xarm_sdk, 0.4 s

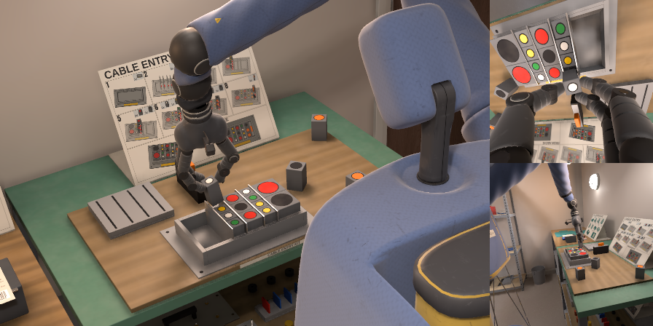R 711 79 1021, 14 -11 -98, 22 97 -8, 21, tips 0 -23 176, 15 23 178, -15 18 178. Camera -682 598 1972, 78 -34 -53, -44 -90 -7
arm.set_servo_cartesian([711.4, 78.8, 1020.7, -175.5, 9.5, 168.2])
arm.set_gripper_position(117)
arm.move_thumb(0.0, -22.8, 176.5)
arm.move_index(15.2, 23.3, 178.3)
arm.move_middle(-15.2, 18.0, 177.6)

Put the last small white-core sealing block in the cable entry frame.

arm.set_servo_cartesian([710.5, 75.5, 1012.1, -181.2, 7.8, 167.3])
arm.set_gripper_position(39)
arm.move_thumb(0.0, -20.9, 176.4)
arm.move_index(15.2, 19.3, 177.3)
arm.move_middle(-15.2, 19.4, 177.7)
